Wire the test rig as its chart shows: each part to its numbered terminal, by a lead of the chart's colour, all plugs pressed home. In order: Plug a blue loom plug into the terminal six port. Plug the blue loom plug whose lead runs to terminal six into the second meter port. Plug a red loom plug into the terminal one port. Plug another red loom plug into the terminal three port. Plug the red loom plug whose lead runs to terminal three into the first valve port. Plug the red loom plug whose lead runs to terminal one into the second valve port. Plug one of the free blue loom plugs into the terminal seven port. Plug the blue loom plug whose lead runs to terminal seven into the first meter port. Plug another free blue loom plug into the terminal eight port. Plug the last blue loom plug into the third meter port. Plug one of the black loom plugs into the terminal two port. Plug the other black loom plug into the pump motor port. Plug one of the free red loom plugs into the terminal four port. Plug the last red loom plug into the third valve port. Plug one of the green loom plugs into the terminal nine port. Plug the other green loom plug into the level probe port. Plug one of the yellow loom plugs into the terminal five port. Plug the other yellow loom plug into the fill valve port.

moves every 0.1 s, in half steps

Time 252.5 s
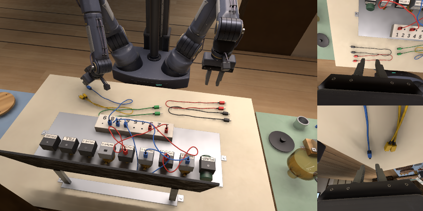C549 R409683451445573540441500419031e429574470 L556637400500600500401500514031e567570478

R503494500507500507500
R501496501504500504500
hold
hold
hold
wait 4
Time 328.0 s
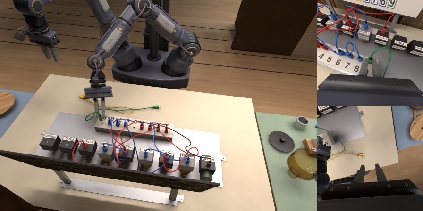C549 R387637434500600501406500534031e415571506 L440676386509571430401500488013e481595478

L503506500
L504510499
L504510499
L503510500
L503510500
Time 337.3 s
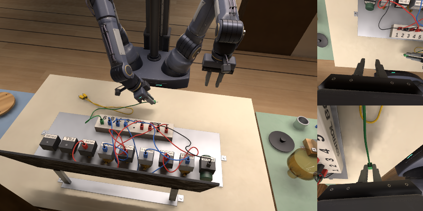C549 R495679414551586511478501598013e443578461 L555638400499600501401499514031e563570476

R445396459487480551500
R435394451484480553500
R431394447483480555500
R428394447481478556500
R429398448479478553500
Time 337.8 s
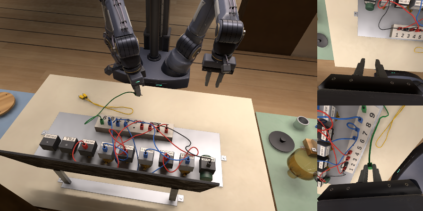C549 R481655402510599503462501593013e451573472 L555638399499600501401499514031e563570476

R429396448477478552500
R427392445474478552500
R427396445473478550500
R425400444472478549500
R420404441472480546500e517498512
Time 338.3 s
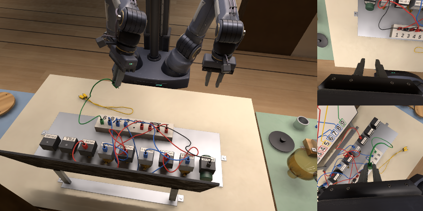C549 R462628388469593479445501584013e456572475 L555638399499600501401499514031e563570476

R414422435473482539500
R407440431476482530500
R399462425482484522500
R394476419485486517500
R391486413487488515500
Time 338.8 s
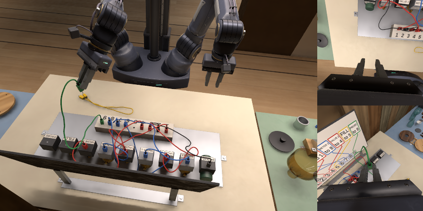C549 R439614369453577458434500575013e454573471 L555638400499600501401499514031e563569476

R392492415487488512500
R391498419488490511500
R396510427490492510500
R411534446493496507500
R426562468496500504500
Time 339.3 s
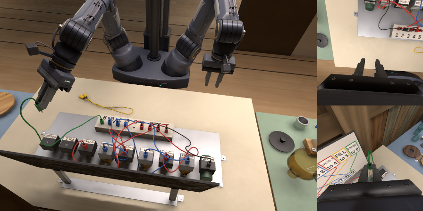C549 R411618349449568448429500570013e446580459 L555638399499600501401499514031e563569476

R444590493497504500500
R454612513499510499500
R461628523500512497500
R464630526503512497500
R465622524503512497500
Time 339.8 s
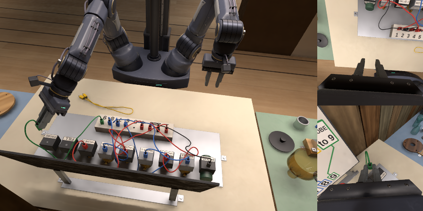C549 R399648352445569453435500576013e446583454 L555638400499600501401499514031e563569476

R467614526503512497500
R474594522501508499500
R478576518501506499500
R484548512
R491528508
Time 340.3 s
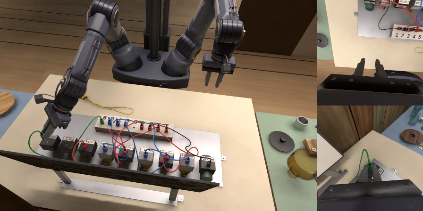C549 R393668356443570457440500580013e449589447 L555638399499600501401499514031e563569476

R497512506
R498506504
hold
R499500501
hold
R500500503
hold
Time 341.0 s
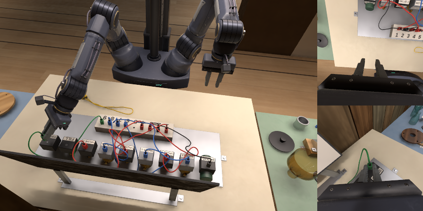C549 R393670356444570457439500580013e449590446 L555638399499600501401499514031e563569476

hold
hold
R499500501499500501500
R497504503497500503500
R498508504496500504500
R498510504
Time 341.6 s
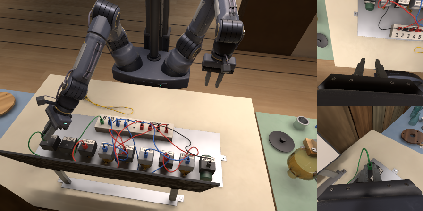C549 R393671356442569456439500580013e451591445 L555638399499600501401499514031e563569476

R498510504
R497510503
R500510503
R500512503
R500514503
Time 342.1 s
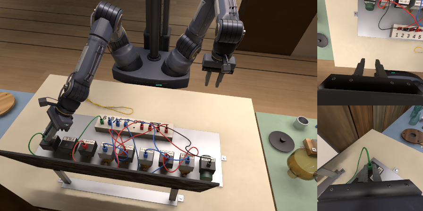C549 R393673356442568455439501580013e452592444 L555638400499600501401499514031e563569476

R500516503
R500516503
R500518503
R499520501
R499524501500500497500 L499500501
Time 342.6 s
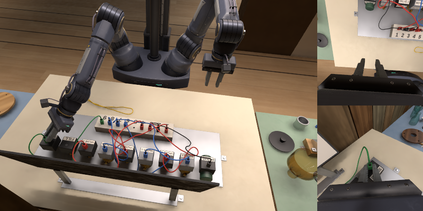C549 R393675356441567455439501580013e454594443 L555638400499600501401499514031e563569476

R499526501
R500526503
R500530503503500497500
R500536503
R499502501503500497500
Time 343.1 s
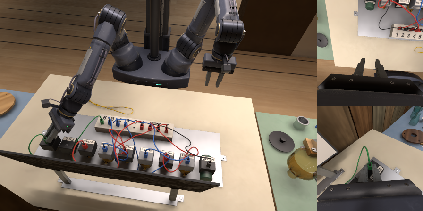C549 R393676356440566454440501580013e456595442 L556638400499600501401499514031e563569476

hold
hold
hold
hold
hold
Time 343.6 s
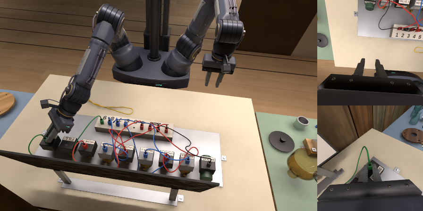C549 R393676356441567455440501580013e454594443 L555638400499600501401499514031e563569476

R500502503500500497518
hold
R500502503501500499500
hold
hold
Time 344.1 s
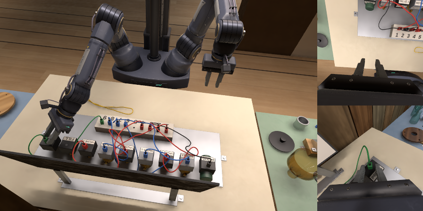C549 R393676356442568455440501580031e453594443 L555638400499600501401499514031e563569476

hold
R504492504500500497500
R508480509502498496500
R512466519506494492500
R516456529510486488500
R513454543515474483500
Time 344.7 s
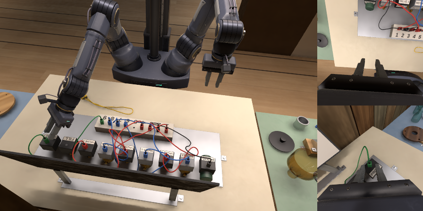C549 R395672359446572456437501578031e447587449 L555638400499600501401499514031e563569477

R512460557518460481500
R508474570520450481484
R505492575522444482500
R500506582523440487500
R502514586523438489500
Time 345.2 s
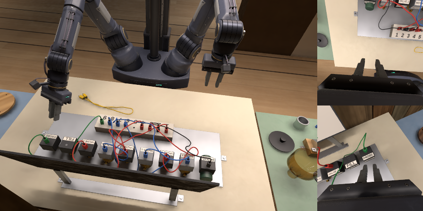C549 R397666376479587454410501543015e420577471 L555638400499600501401499514031e563569476

R504516586524438491500
R502518586524438494500
R502520584524438497500
R502520586527438499500
R500518585527438502500
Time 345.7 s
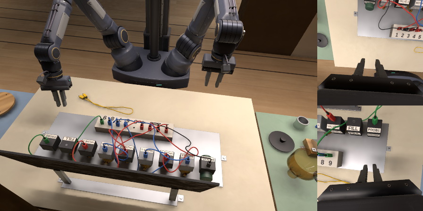C549 R397670398504595470401501490015e409576483 L555638400499600501401499514031e563569476

R500518582524440505500
R500520582524440508500
R502520584524438511500
R503524582522438515500
R503526582521438516500
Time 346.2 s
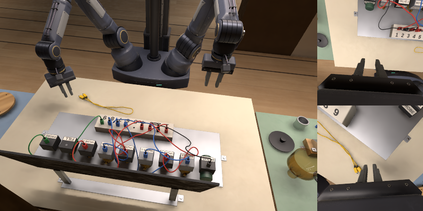C549 R397675417507599492417501444015e408576488 L555638400499600501401499514031e563569476

R502530578518442516500
R502534569514450515500
R501528554509462513500
R502520534505476509500
R501512518503486506500
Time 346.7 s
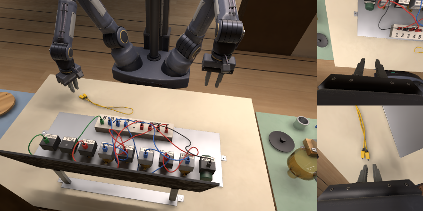C549 R398683433495600505448501414015e409575491 L555638400499600501401499514031e563569476

R501506510
R501502507501498501500
hold
R500500503500498500500
hold
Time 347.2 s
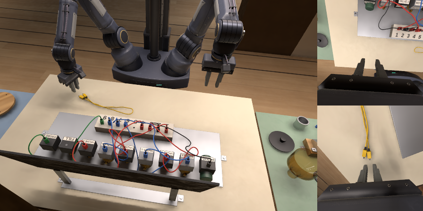C549 R398684435492600505452501412015e409575491 L555638400499600501401499514031e563569476

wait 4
R503500503
hold
hold
hold
R500510500
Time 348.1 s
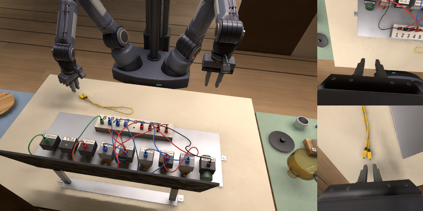C549 R398684435493600505453501412015e409574491 L555638400499600501401499514031e563569476

R500526500500502503500
R500542503
R500548503500500503500
R500540503
R501526501
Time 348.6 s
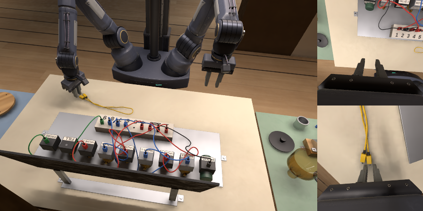C549 R398694435491599506452501412015e407577484 L555638400499600501401499514031e563569476

R501510501
hold
R499498501
R499500501499500501485
hold
R501498501500500500500
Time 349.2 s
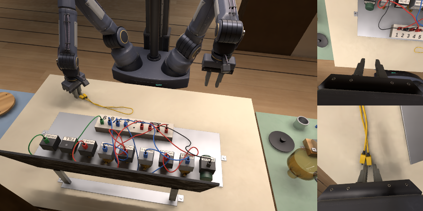C549 R398696435490599505452500412015e406578483 L555638400499600501401499514031e563569476

hold
hold
hold
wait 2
R501486501
R499474499
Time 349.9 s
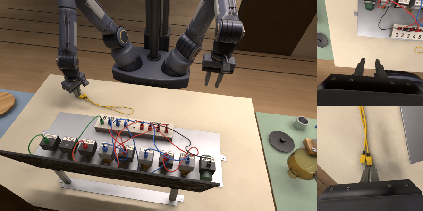C549 R398695435490599505452500412004e407577484 L555638400499600501401499514031e563569476

R491476484
R481488468
R472502450
R468510442
R477518458
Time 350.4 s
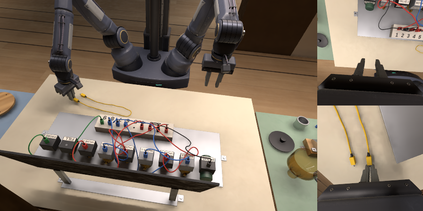C549 R394692427491599506452500412004e405580478 L555638400499600501401499514031e563569476

R488520478499500501518
R496512493
hold
hold
hold
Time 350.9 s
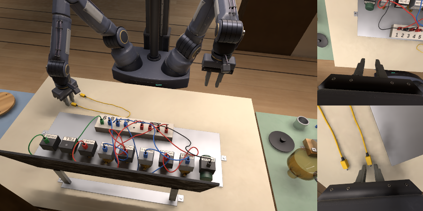C549 R391696423490599505452500412022e404582475 L555638400499600501401499514031e563569476

hold
R503486506503500506500
R505472509507500513504
R511452512513500523500
R516440517519500532507
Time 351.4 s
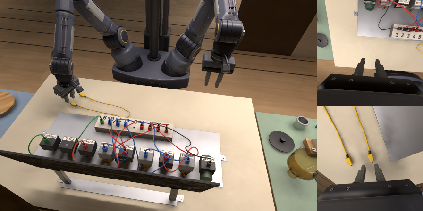C549 R392689424479597512452500412029e407580475 L555638400499600501401499514031e563569476

R522434523523498542500
R526438528527494549500
R532456531527492552500
R536480535525492550500
R533504535521492543500
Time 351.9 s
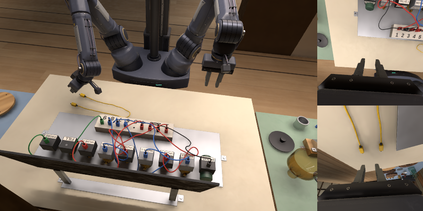C549 R400678432441575528457500410029e419578469 L555638400499600501401499514031e563569476

R529518531517494533500
R520520525511496523500
R512516516505498511500
R507512510503498506500
R504508507
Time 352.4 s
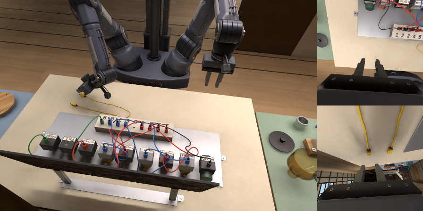C549 R404682436429563531460500408029e426581459 L555638400499600501401499514031e563569476

hold
hold
R501500501
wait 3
R499512501
R499526501500502500500
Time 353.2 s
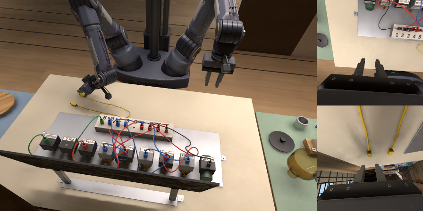C549 R404684436429563531460500408029e427582458 L555638400499600501401499514031e563569476

R499542501
R499550501
R499542501
R500526503500502500500
R500512503
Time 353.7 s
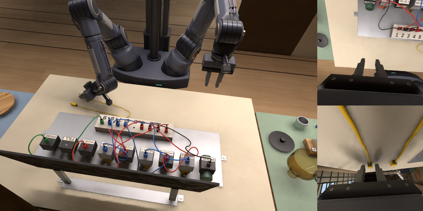C549 R404694436429563532459500409029e428588450 L555638400499600501401499514031e563569476

R500504503500500500500
R500498500
R500498500500500500471
hold
hold
hold
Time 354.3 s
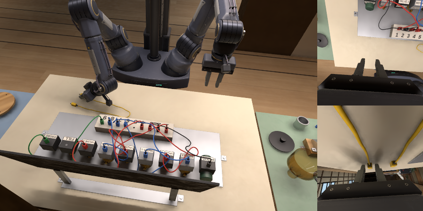C549 R404694436429563532459500409022e428588450 L555638400499600501401499514031e563569476

hold
hold
hold
hold
R503488503499502496500
R507474502496506493500
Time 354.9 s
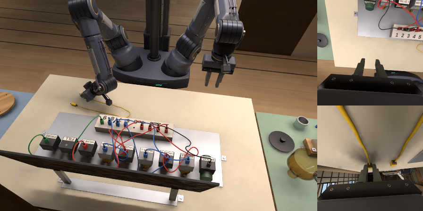C549 R404693436431564533458501409013e428588450 L555638399499600501401499514031e563569476

R517458501492514486500
R528448498488520478500
R547440497484530471500
R564440495477538467500
R581448493473544465500
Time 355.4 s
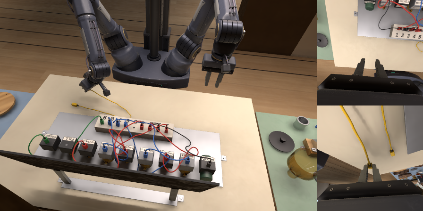C549 R416679435456583535437500422013e422578466 L555638400499600501401499514031e563569476

R594458492469546466500
R601464488464548468500
R604466485463550469500
R601474479460550472500
R599480468457550477500
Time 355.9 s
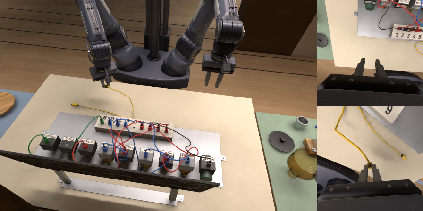C549 R441671430492598516410500456013e420573481 L555638400499600501401499514031e563569476

R594488451455548482500
R587492432454544483500
R579494412452540487500
R574492395451536491500
R570490382449532493500
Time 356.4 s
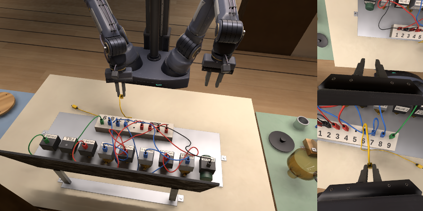C549 R462668409502597476400500491013e425571481 L555638400499600501401499514031e563569476

R566492380449528496500
R562502387452526498500
R554518400456522503500
R538532429465516503500
R526538451472512502500
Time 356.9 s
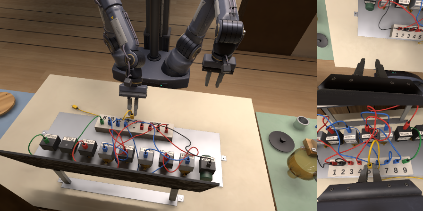C549 R476672384494582443401500511013e446573470 L555638399499600501401499514031e563569476

R514534474483508502500
R505524490491504503500
R500516497494502503500
R499508499
R497504500
